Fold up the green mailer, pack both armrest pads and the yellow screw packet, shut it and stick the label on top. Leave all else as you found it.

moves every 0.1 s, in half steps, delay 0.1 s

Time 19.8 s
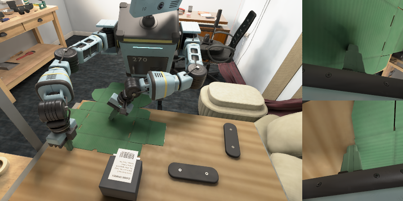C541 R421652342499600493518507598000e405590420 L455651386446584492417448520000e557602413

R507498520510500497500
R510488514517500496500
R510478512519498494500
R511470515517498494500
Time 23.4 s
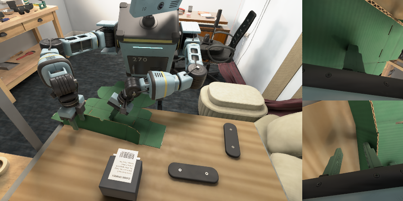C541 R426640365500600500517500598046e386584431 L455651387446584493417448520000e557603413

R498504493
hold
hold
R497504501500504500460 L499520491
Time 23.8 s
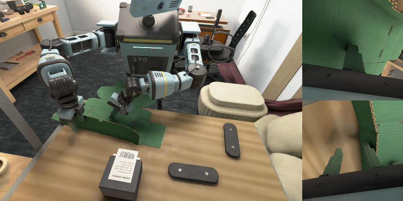C541 R426640364500600500517500598046e387584431 L455651387446584493417448520000e557603413

R491506522500514500460 L504478491
R486508542500522500461 L512430492e511456494
R491504535500516500500 L521398502496502500500e522442493
R501500515 L533400515495510502500e536450496
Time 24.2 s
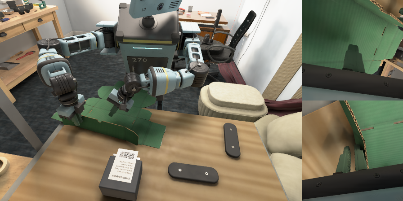C541 R424641369500600499528501596003e382584434 L456641386447585493416449520000e558599413

R524500488502496501500 L544438530490526505500e558476501
R545504472502490501500 L554476544482540508500
R556502466500486500500 L558494554477550510500
R551500468500486500500 L561500560474554512500
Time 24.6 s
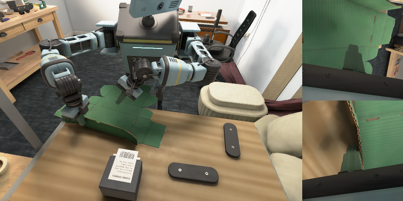C541 R430641366500600500524500597000e385584432 L467630394442581496426449543000e571593413

R531500482 L560504561474554512500
L560506561474554512500
L562506562475556510500e575520527
R500500500 L562504562475556510500
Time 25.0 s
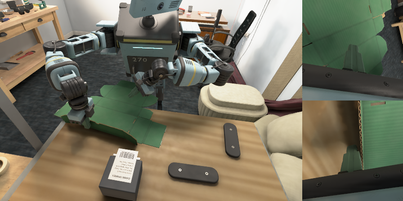C541 R435641363500600500519500598000e392584427 L480630407435576506456456578000e588599417

L562506562475556510500
L562506562475554510500
L564506561474554512500
L564506561474556512500
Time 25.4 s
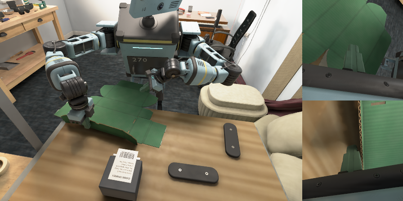C541 R436641363500600500520500598000e392585427 L494631421434573519495471596000e603603424

L564506563475556510500
L564506563475556510500
L564506561475556510500e545504539
L561506558477552509500e542496535
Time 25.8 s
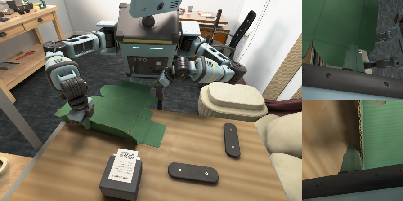C541 R436641363500600500520500598000e392585427 L508632435439572532537491592000e614607432

Re500494500 L538504536485532505500e526498523
hold
L500500500500502500500
hold
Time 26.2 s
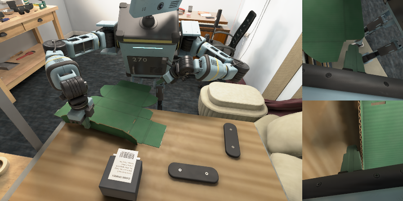C541 R436641363500600500520500598000e392584427 L515633441443573537555500584000e620607438

hold
R500472500500500500540
R497444501500500500540
R486432510500504500540
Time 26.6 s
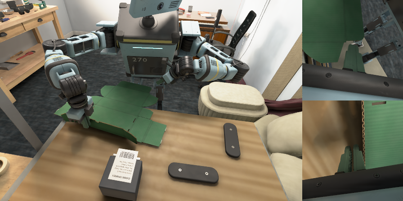C541 R435637363500600500520500598013e392583427 L515633441443573537555500584000e620607438

R469442520500510500500
R444466534500516500500
R432496545500520500500
R455530539500516500500
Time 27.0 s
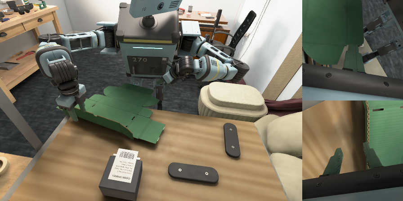C541 R427627369500600500528500596046e386578432 L515633441443573537555500584000e620607438

R491556529
R507564520
R507554515e491512507
R504532512e493506506
